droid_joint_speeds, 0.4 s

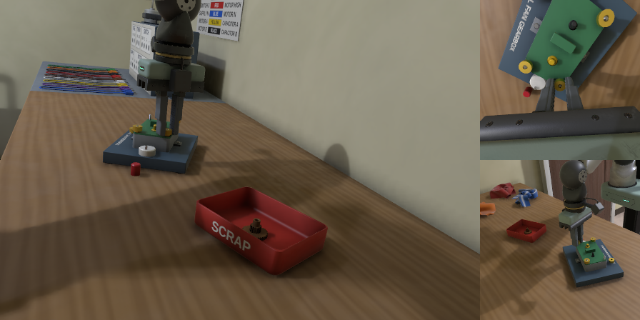R joints -46 55 -38 70 34 65 85, 620 285 70, 0 0 -100, 98 21 0, 16. Torso joints 452. Camera 449 -385 256, 42 85 -32, 91 -40 14

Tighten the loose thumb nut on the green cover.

[-0.15, 0.12, -0.35, -0.01, 0.31, 0.13, 1.54, 0.76, 0.000]
